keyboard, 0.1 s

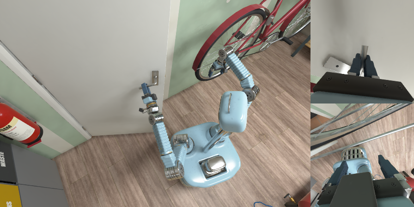R 477 1053 871, 0 100 0, 95 0 31, 94. L -65 894 640, -32 -22 92, -45 -82 -35, 16. Camera 1891, 0 87 50, 100 0 0

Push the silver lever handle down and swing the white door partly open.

L> a1 f1 s22 e2 x15
